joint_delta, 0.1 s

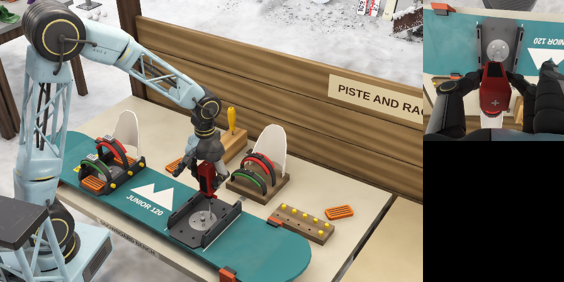R joints 30 13 -8 124 3 44 -114, 457 -301 226, -1 1 -100, 29 96 1, 34, tips 0 -29 175, 30 106 172, 0 29 177, -30 95 176. Torso joints 544. Base. Camera -652 -810 1239, 75 33 -58, 36 -93 -6

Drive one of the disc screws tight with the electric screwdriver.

R501505501502502493498485t500536483i500502499m500445468r500500500 B500500500
